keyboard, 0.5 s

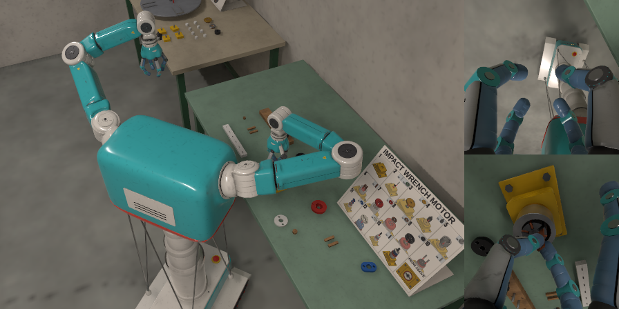R 152 1197 1088, 0 100 0, -80 0 60, 0, tips 0 -6 123, 76 0 122, 0 5 123, -77 0 122. L -332 997 1404, 1 100 0, 87 -1 49, 43, tips 0 28 123, 28 0 123, 0 -28 123, -29 0 123. Base. Camera 1329, -1 73 68, 100 2 0

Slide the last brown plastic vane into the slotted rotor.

R> f5
